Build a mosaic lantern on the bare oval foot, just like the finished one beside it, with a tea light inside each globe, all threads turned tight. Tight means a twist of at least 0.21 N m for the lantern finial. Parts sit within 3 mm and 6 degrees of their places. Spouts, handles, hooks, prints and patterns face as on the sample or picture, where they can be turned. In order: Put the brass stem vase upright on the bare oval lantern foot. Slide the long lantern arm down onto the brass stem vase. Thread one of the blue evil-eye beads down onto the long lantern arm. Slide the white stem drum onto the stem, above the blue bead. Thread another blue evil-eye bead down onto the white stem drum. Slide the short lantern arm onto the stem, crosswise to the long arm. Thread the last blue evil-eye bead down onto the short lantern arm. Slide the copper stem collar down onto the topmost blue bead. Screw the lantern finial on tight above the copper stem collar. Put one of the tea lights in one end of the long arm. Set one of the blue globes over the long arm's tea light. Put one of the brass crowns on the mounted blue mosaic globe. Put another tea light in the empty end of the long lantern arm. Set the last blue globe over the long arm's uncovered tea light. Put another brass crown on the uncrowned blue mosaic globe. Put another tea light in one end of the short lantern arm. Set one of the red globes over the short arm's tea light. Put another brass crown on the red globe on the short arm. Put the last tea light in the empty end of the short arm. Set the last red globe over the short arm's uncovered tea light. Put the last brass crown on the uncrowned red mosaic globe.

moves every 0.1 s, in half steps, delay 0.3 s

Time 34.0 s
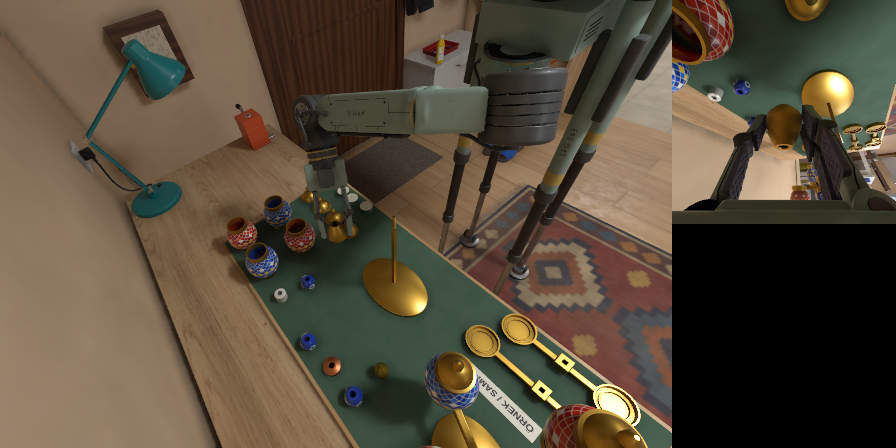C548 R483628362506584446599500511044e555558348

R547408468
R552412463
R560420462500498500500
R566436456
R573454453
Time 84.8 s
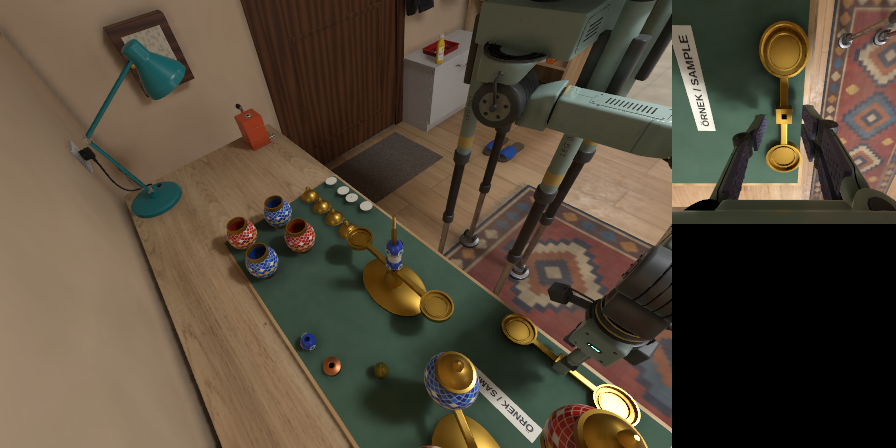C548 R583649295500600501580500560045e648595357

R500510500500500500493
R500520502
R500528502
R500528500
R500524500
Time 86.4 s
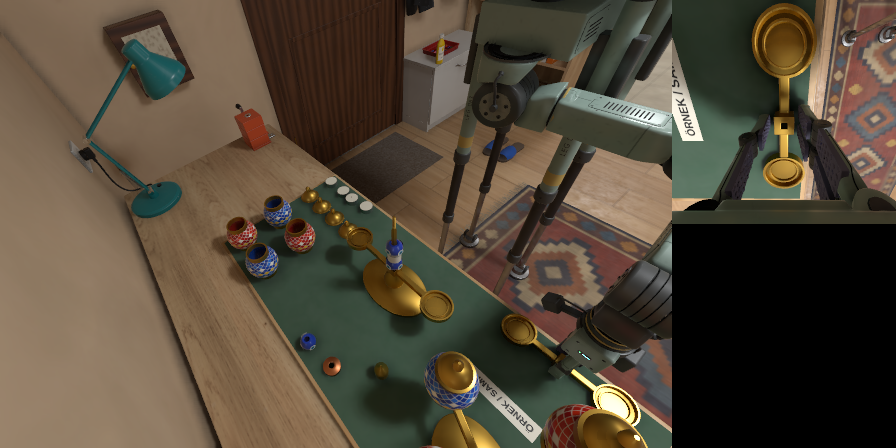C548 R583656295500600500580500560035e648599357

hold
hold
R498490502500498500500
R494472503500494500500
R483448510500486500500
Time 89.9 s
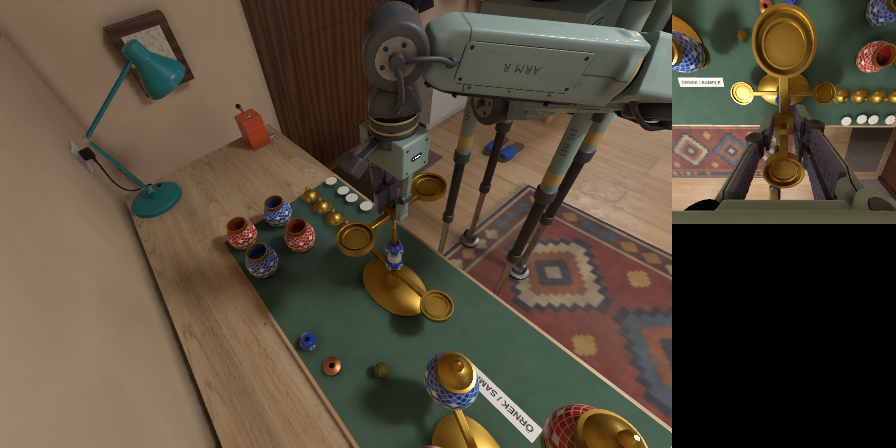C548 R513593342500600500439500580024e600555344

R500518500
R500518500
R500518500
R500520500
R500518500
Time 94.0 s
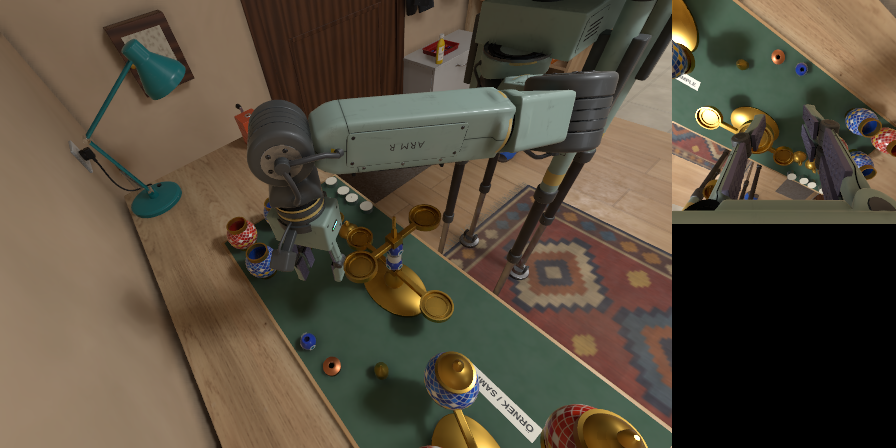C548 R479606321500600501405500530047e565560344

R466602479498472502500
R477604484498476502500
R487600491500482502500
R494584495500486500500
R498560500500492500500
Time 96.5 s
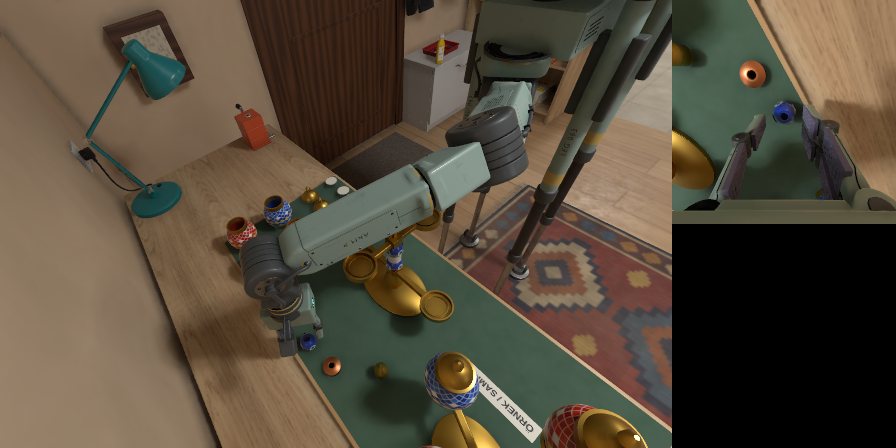C548 R464648311500600500401500489047e547572346

R500520500
R500512500
hold
hold
hold
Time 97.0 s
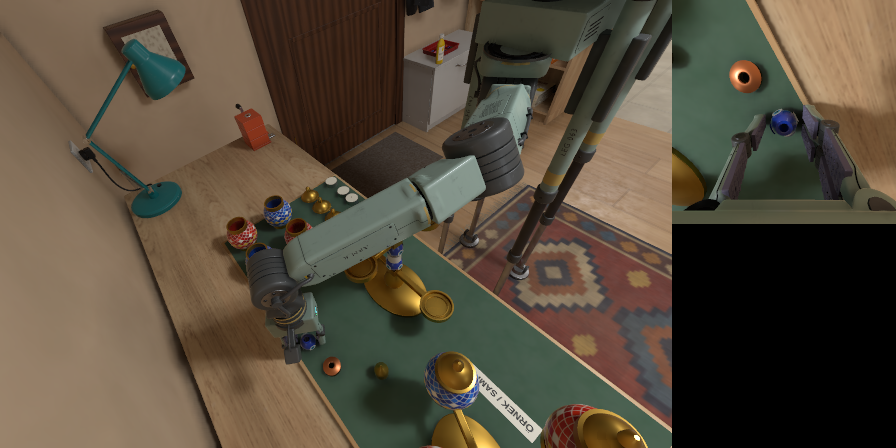C548 R464655311500600500401500489047e546576345

R500498500500500500479
hold
hold
hold
hold
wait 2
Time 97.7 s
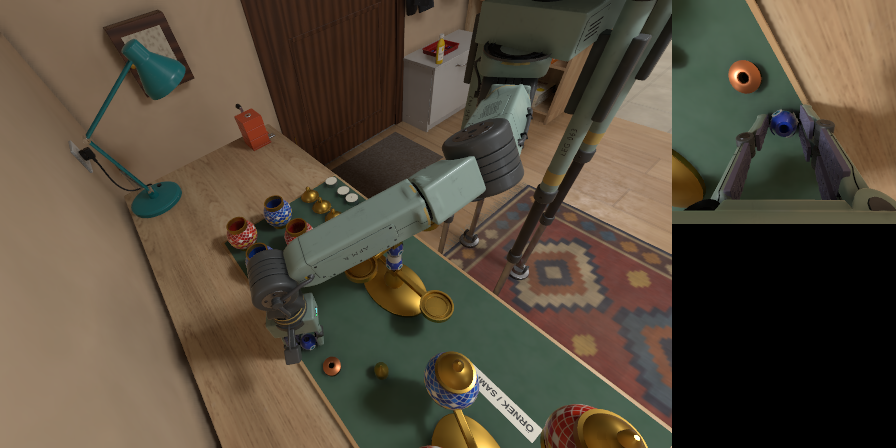C548 R464655311500600500401500489036e546576345

R500500500500500500494
R500490500
R500472500
R502446502
R506420505
R513404507
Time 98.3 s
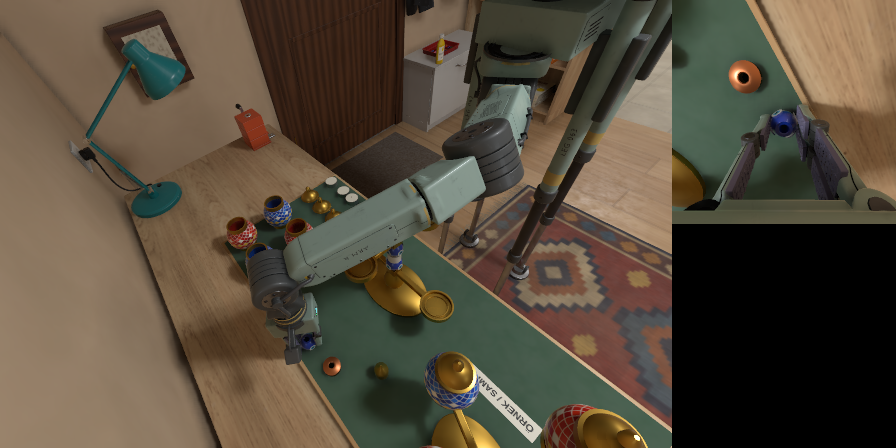C548 R464655311500600500401500489031e546576345

R519398510e528454505
R527398517e536464497
R534400521e545476490
R544402526e554484485
R549410531e556492483
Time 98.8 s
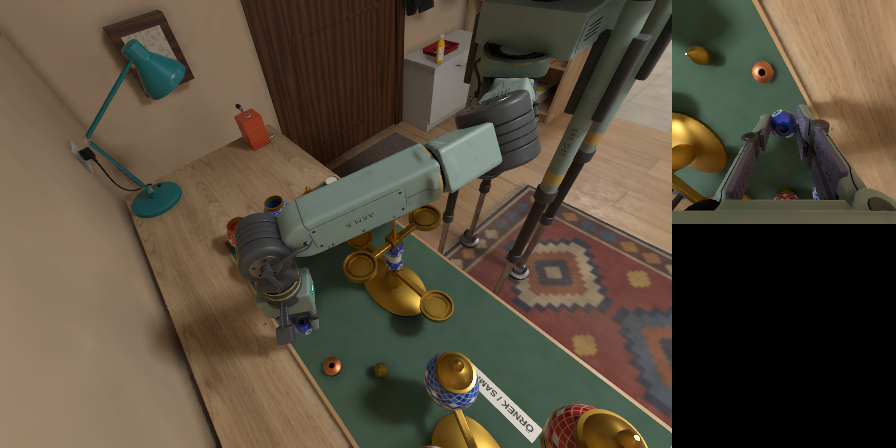C548 R466637312500600500401500489031e550566346

R557414534e561488488
R563422538502498498500e564472498
R568428543e566474498
R574430545e571480497
R578438548e574480501
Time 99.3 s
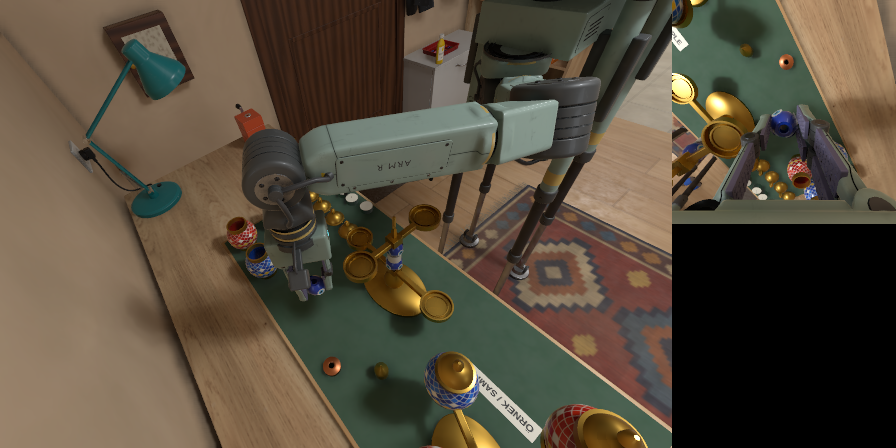C548 R478610320499600499401499489031e565561343

R582448550e580474508
R581464552502498498500e578494501
R583482552e577514495
R572500543e567520496
R551512531
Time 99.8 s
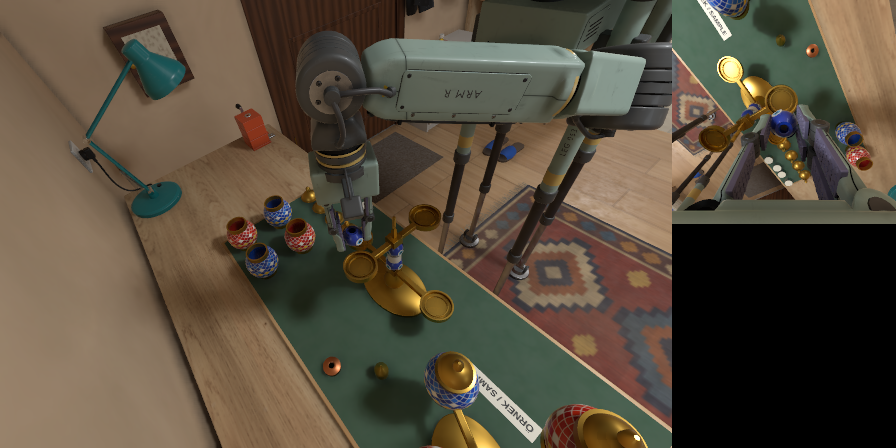C548 R497593331499600499401499488031e584554344

R530514519
hold
hold
hold
hold
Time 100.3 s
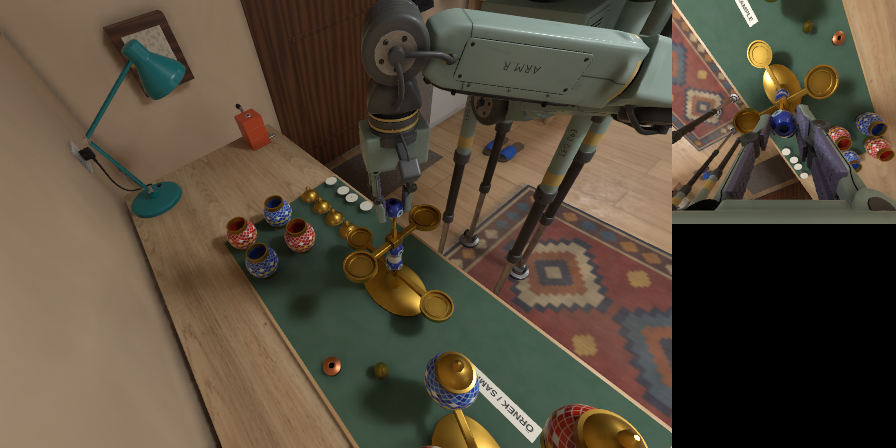C548 R513592341500600500401500487031e600556344

R500510502
R500520502
R502526500
R500526500
R500528500
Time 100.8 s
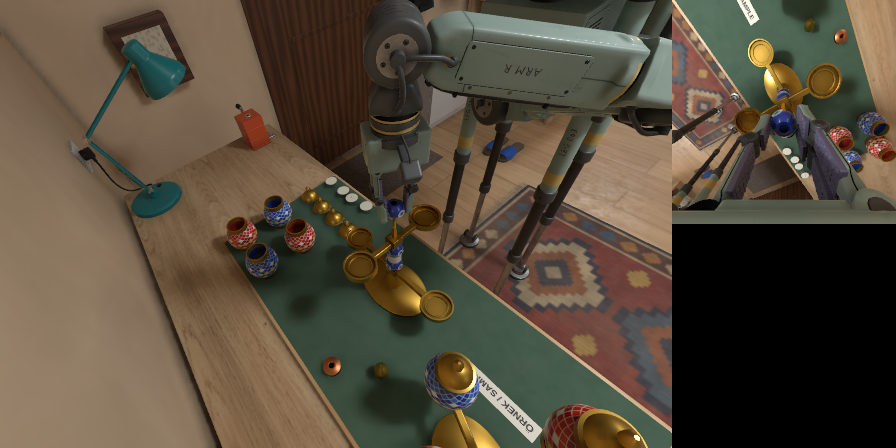C548 R513593342500600500401500487031e600556344

R500528500
R500528500
R500526500
R500526500
R500526500
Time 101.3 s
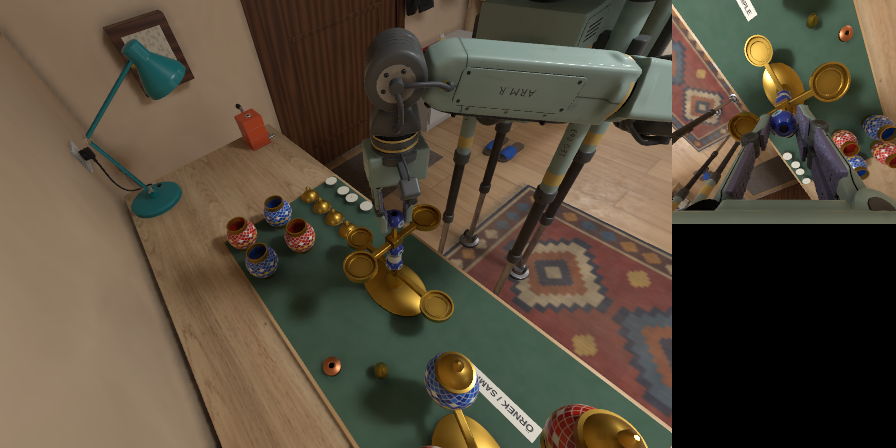C548 R513599342500600500401500487031e601559342

R500524500
R500520500
R500512500
hold
hold
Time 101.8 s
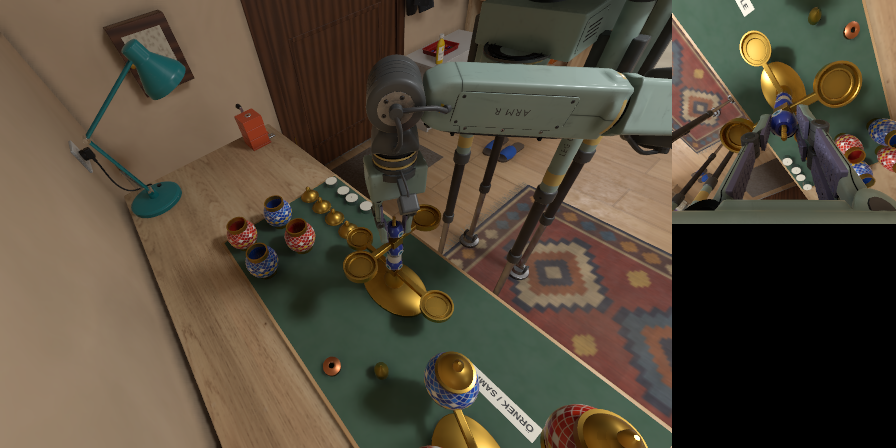C548 R513607342500600500401500487031e602562341

R500502500500500500517
hold
hold
hold
hold
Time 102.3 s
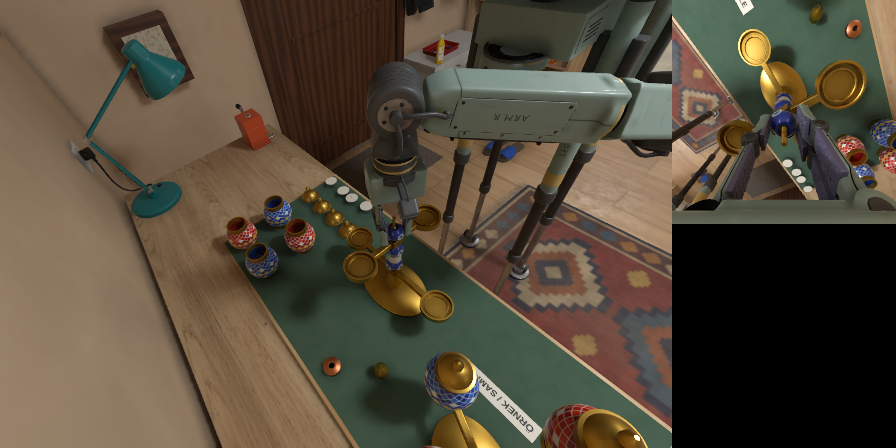C548 R513608342500600500401500487034e602563341

hold
R500490500
R500472500
R499454494
R496444484
R488460457
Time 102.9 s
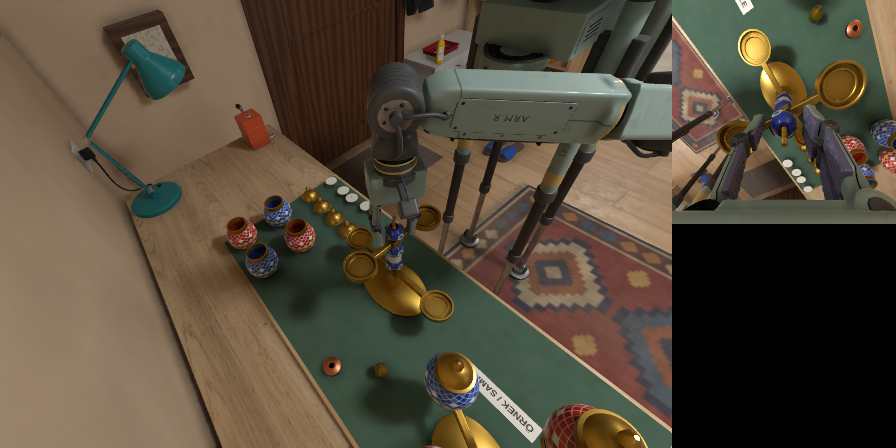C548 R513608342500600500401500487048e602563341

R477490423
R469524405
R463544402
R454552409
R443554420498502502500
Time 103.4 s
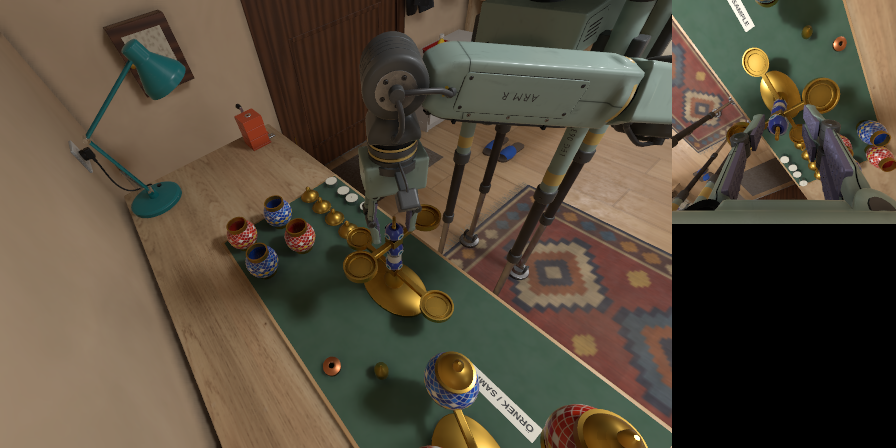C548 R511598333500600501401500487048e598559342

R431554427
R422556438
R418560450
R418572458
R429584467
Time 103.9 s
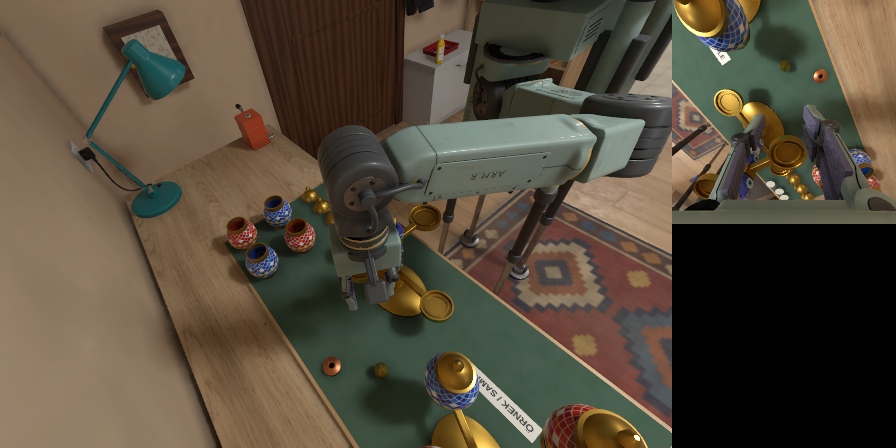C548 R498610310500600501401500488048e582568338

R446598475
R466604483
R479608490
R488592495
R496566500
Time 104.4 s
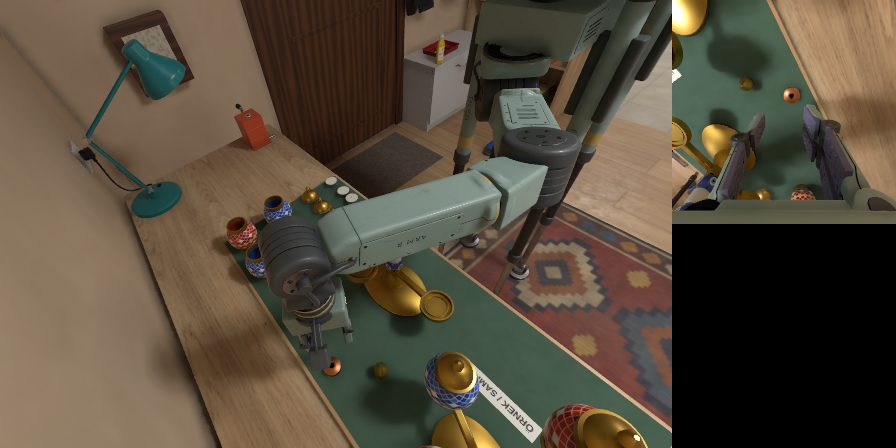C548 R481627301500600501401500488048e560578339

R500538500
R500516500
hold
hold
hold
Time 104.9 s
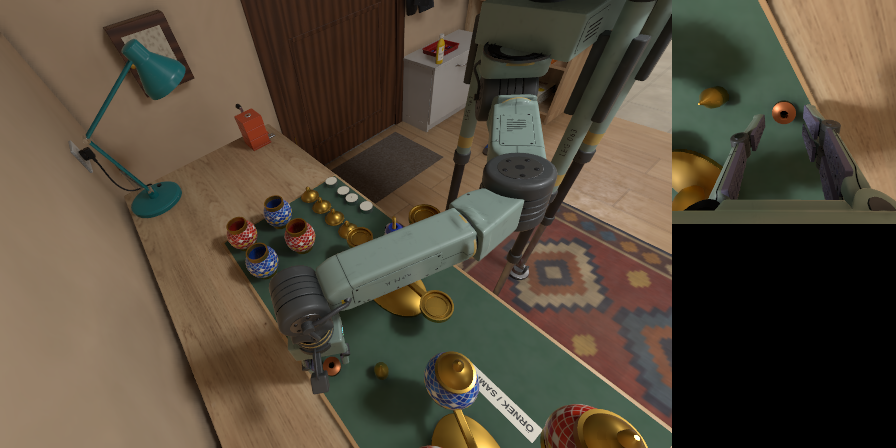C548 R477650299500600500401500488048e558589338

R500516500
R500530498
R500534498
R500526500
R500514500
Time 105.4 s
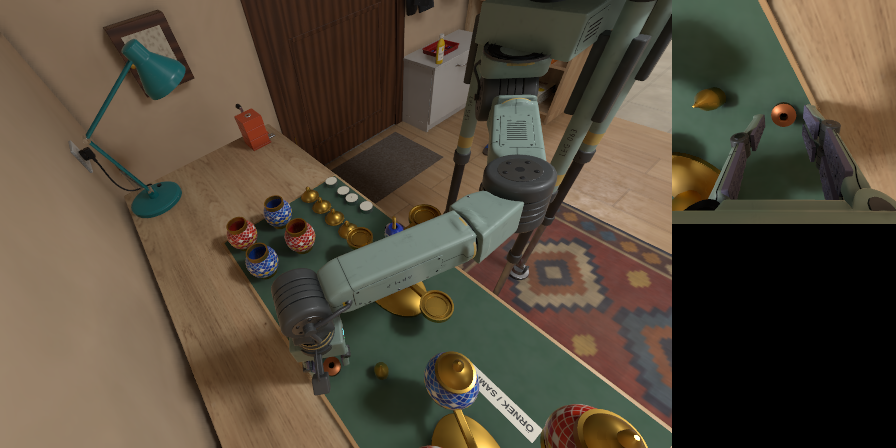C548 R477652299500600500401500488048e558589338

R500506500
hold
hold
R500500500500500500479
hold
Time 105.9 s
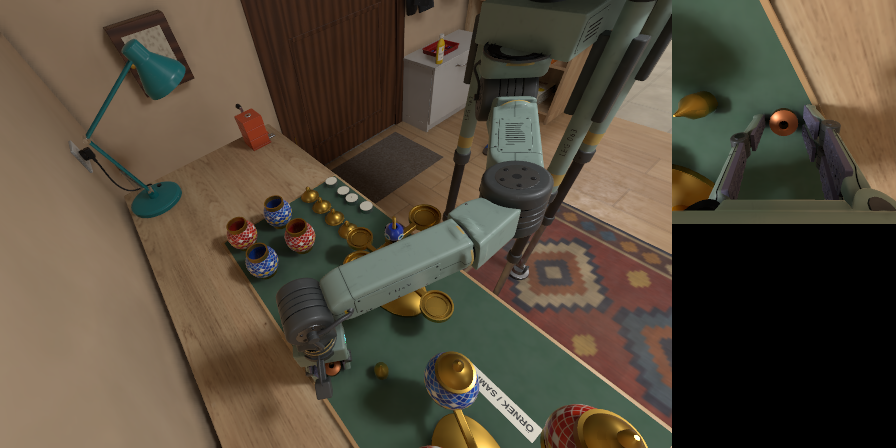C548 R476657299500600500401500488048e558592337

hold
hold
hold
hold
hold
R500500500500500500493
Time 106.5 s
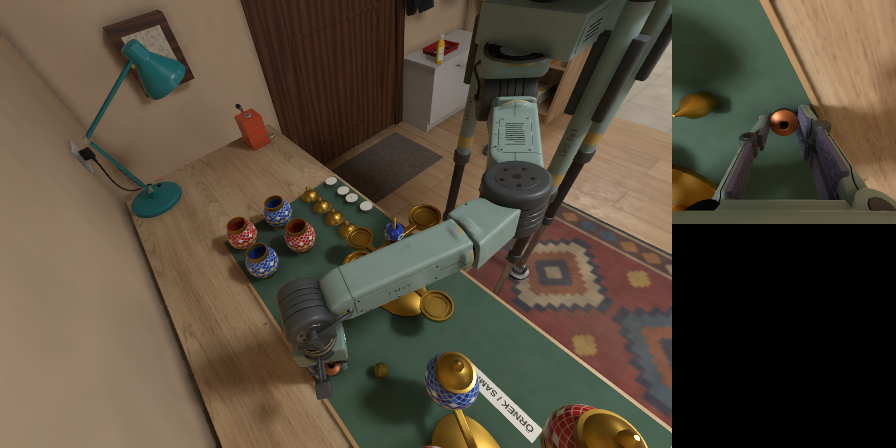C548 R476657299500600500401500488035e558592337

R500496500
R502482502
R504462504
R511436513
R518416522e527464495
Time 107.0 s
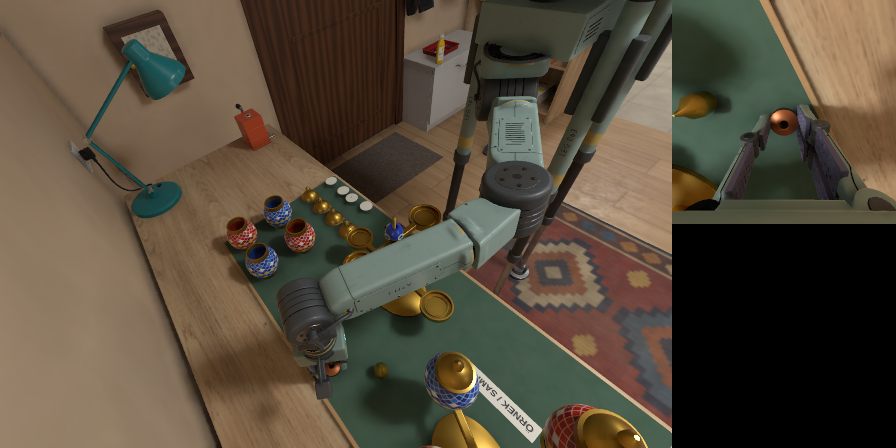C548 R476657299500600500401500488033e558592338

R523404528e533458495
R525404529e530454499
R527400531e530446503
R529400533
R529402533
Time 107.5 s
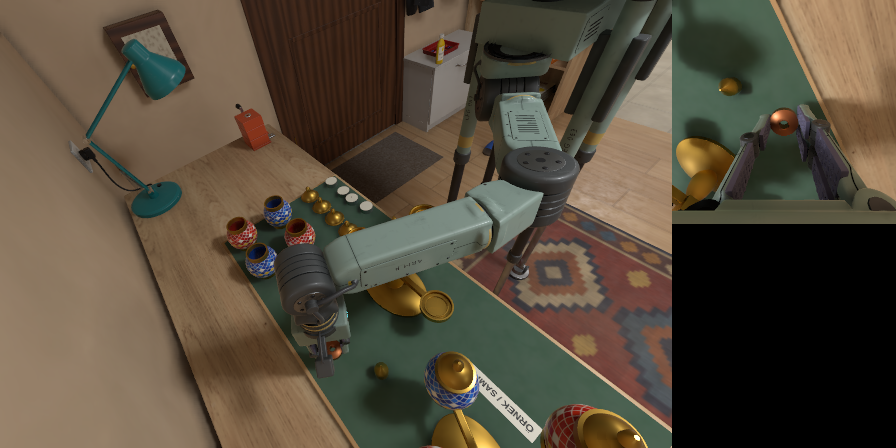C548 R480640303499600500401499488033e564584337

R529404535
R532408541
R540412546
R545418553
R551428559
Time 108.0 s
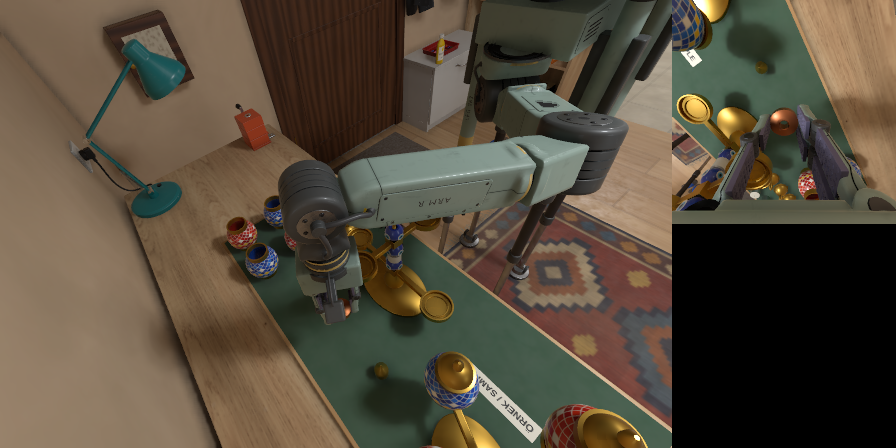C548 R486617310499600500401499488033e572570338

R558442568
R561460572
R563480574502498498500
R560496570
R545504555e546504502
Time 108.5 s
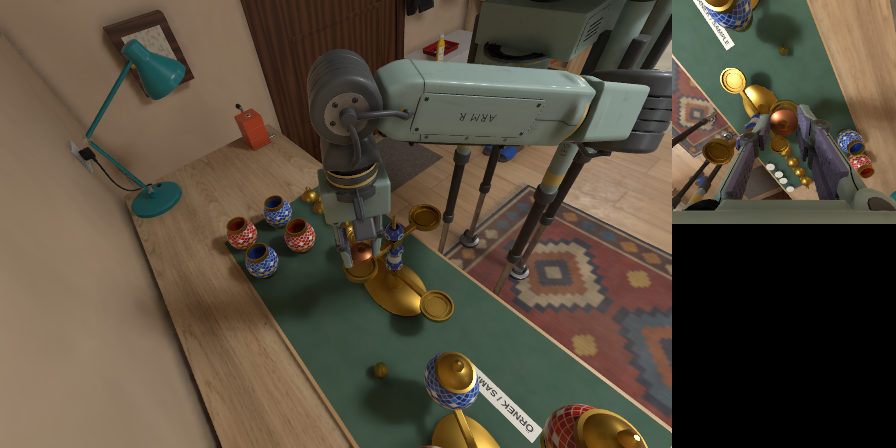C548 R499595326499600499401499488033e585559341

R531506535
R514506517
hold
hold
R500500500
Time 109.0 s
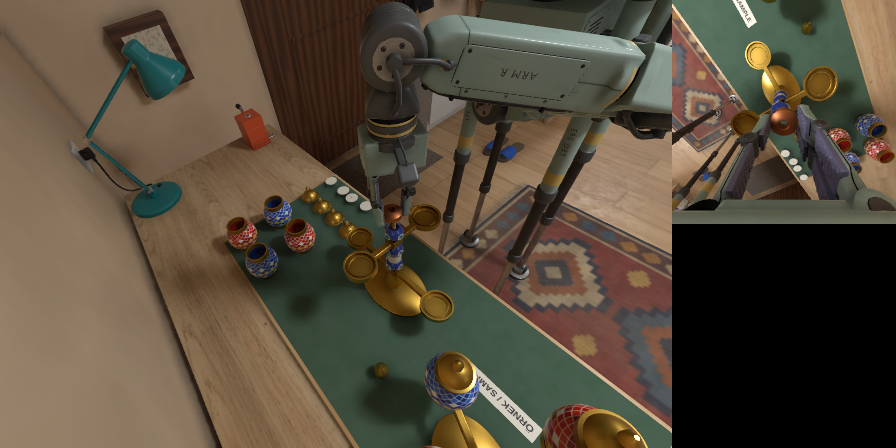C548 R512593341500600499401500487033e599557343

R500502500
R500508500
R502518500
R502522500
R500524500
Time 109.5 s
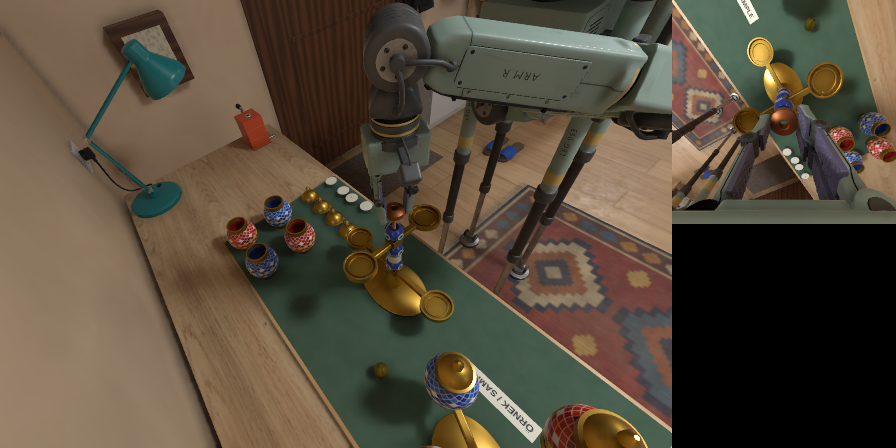C548 R513593342500600500401500487033e600557343

R500524500
R500524500
R500522500
R500518500
R500510500
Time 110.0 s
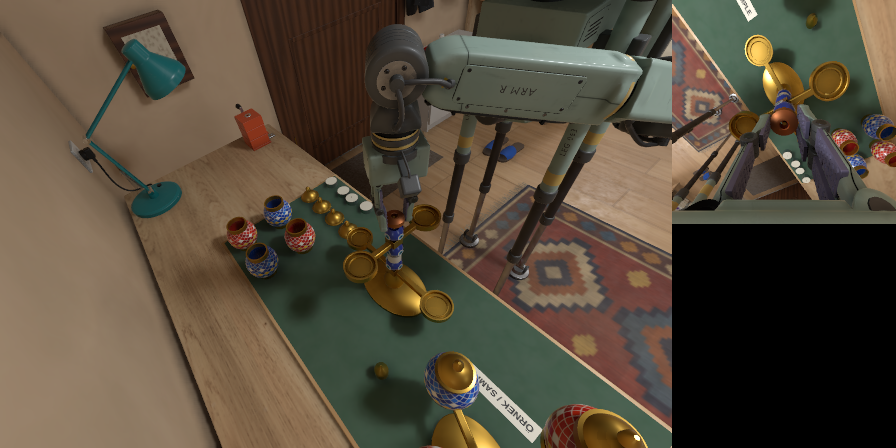C548 R513599342500600500401500487033e601560342

hold
hold
R500500500500500500514
hold
hold
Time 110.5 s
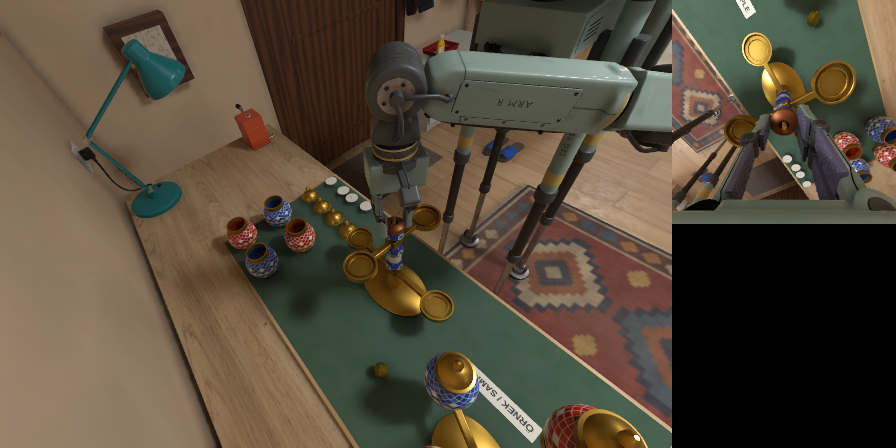C548 R513603342500600500401500487033e601561341

hold
hold
hold
R500496500
R500484500
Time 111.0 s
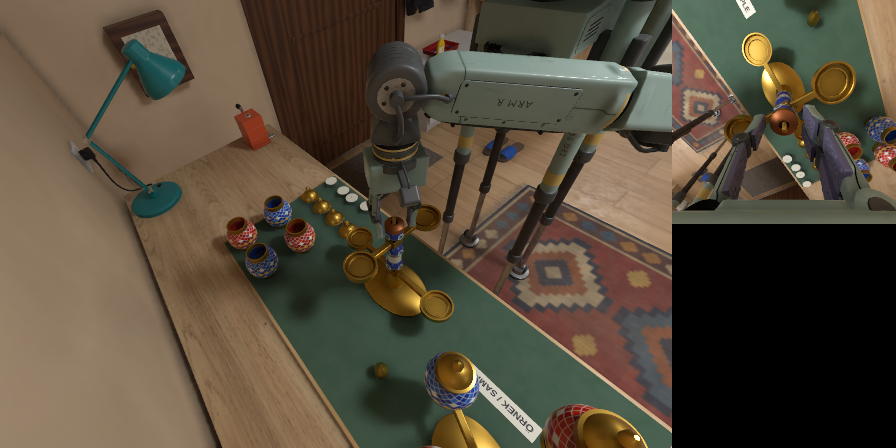C548 R513603342500600500401500487047e601561342

R498470496
R493466471
R485472442
R478492418
R475510409
R475532409
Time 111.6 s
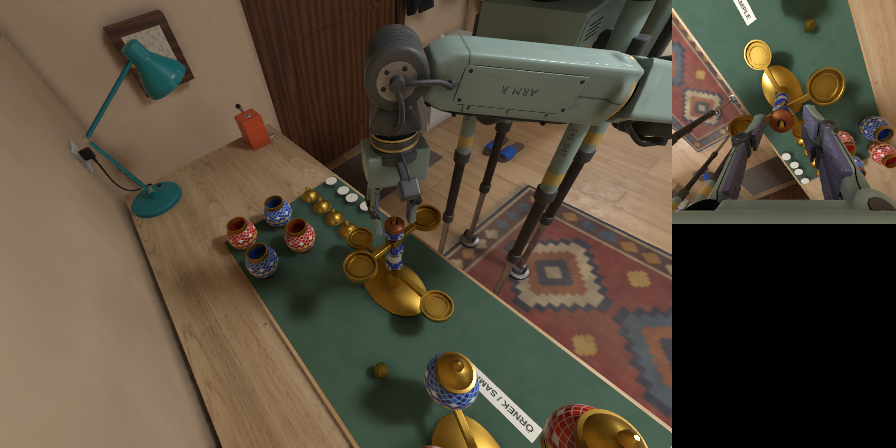C548 R512597338500600500401500487047e600559342

R476550411498502500500
R480566420
R481574426
R482580436
R484586440
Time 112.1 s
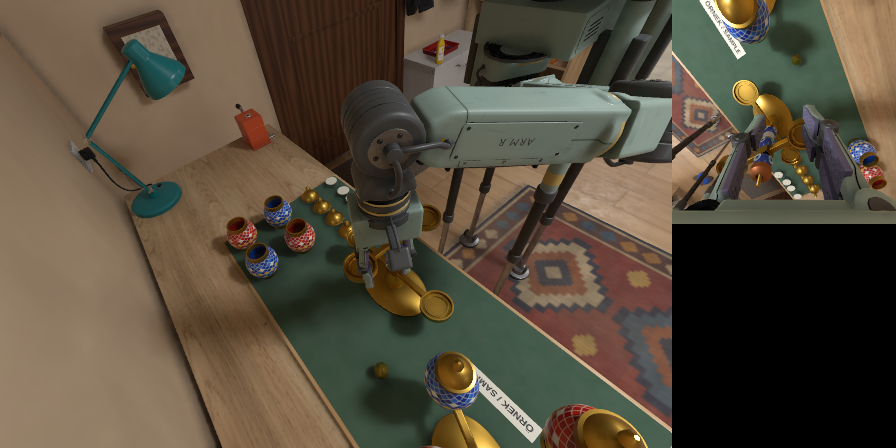C548 R506603315500600501401501488047e591563339

R487592449
R488594455
R489592467
R492588477
R497568490
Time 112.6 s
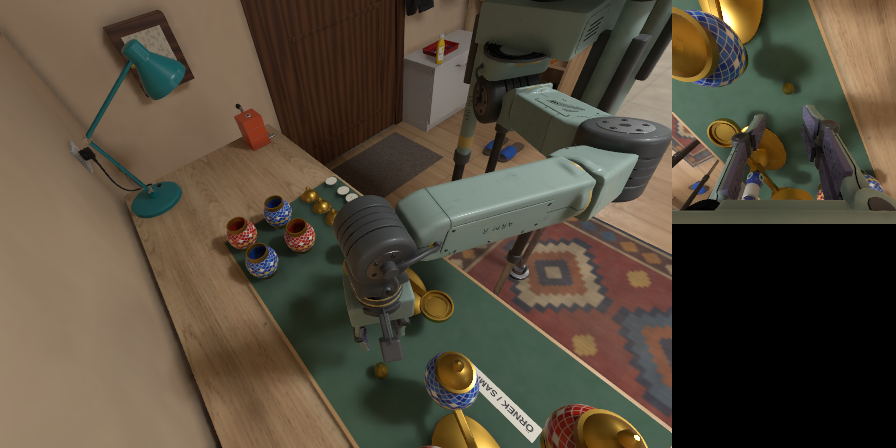C548 R502625300501600501401501488047e584575336

R500546498
R500522500
hold
R500500500
hold
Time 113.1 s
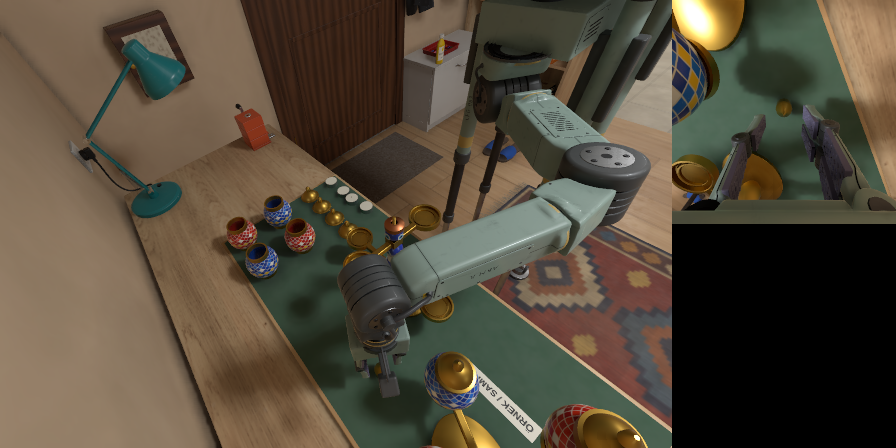C548 R501643295500600500401500488047e583584334

R500502500500500500493
R500514500
R500526498
R500536498e506526499
R500540500
R500538500
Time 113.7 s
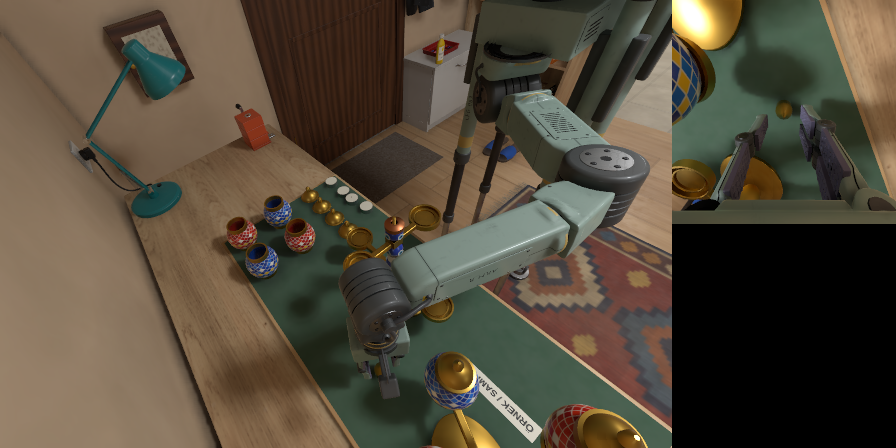C548 R501645295500600500401500488040e583585334

R500536500
R500530500
R500522500
R500512500
hold
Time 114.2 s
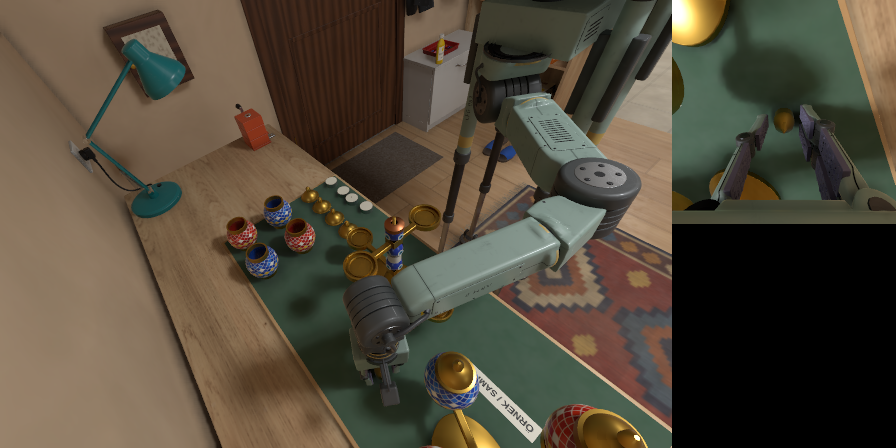C548 R501654295500600500401500488040e583591333

hold
hold
R500498500500502500479
hold
R500500500
hold
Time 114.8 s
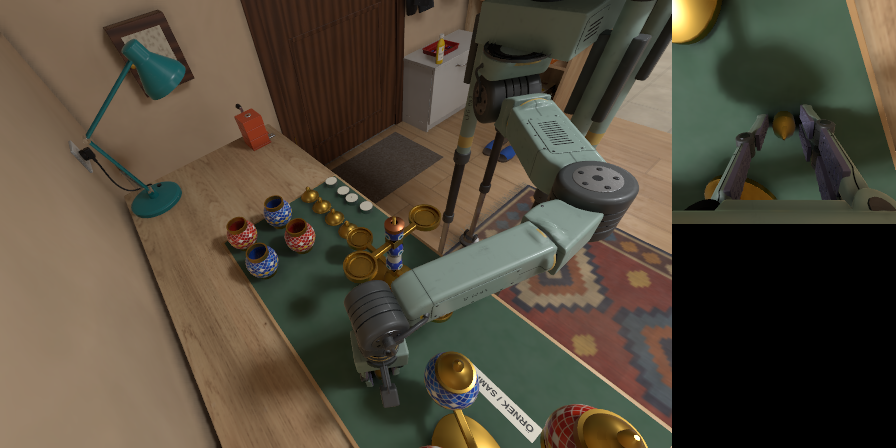C548 R501657295500600500401500488040e583592333

hold
hold
hold
R500500500500498500490
R500490500
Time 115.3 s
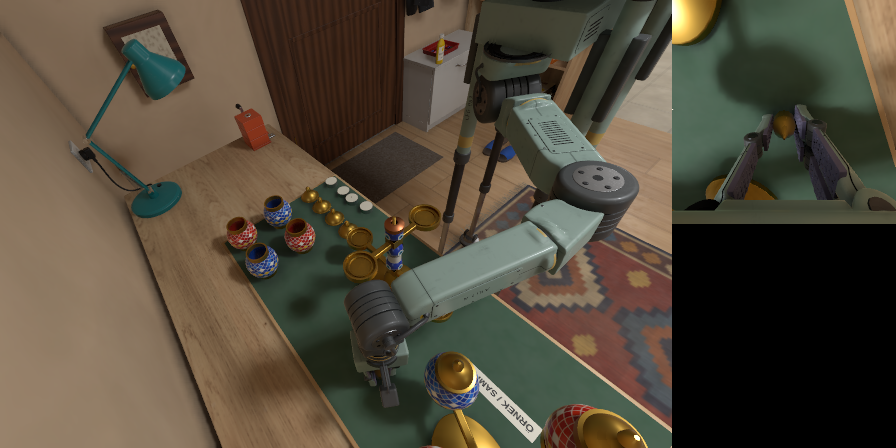C548 R501656295500600500401500489026e583592333

R500472502
R501444508500496500500
R504416518500490500500
R509400529500482500500
R510394539500476500500
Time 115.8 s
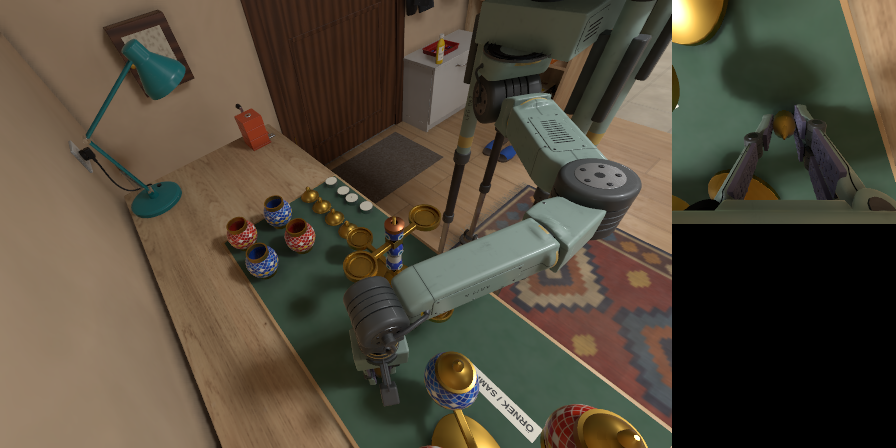C548 R501654295500600500401500488026e583591333

R512398543500472500500
R512400547502470500500
R513400553502468500500
R515404556502468498500
R516406560502468498500
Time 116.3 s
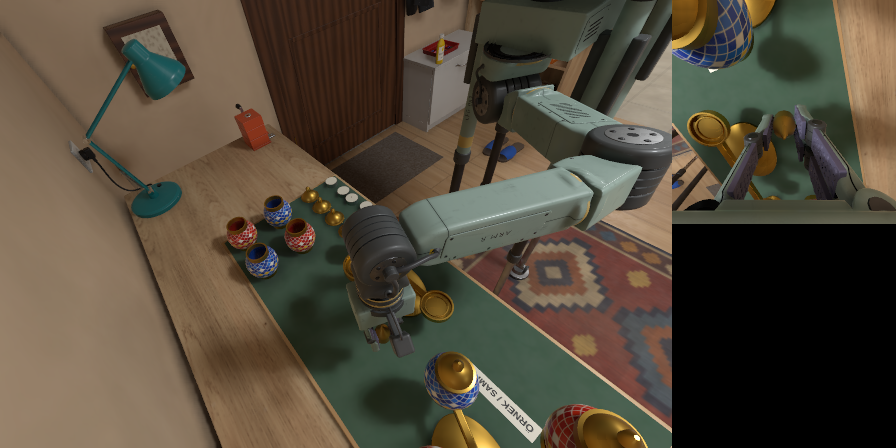C548 R503627304500600499405499469026e588578335

R516412564502468500500
R517416570500466500500
R521422578500466500500e520454522
R522434586502466498500e524458524
R524452589502468500500
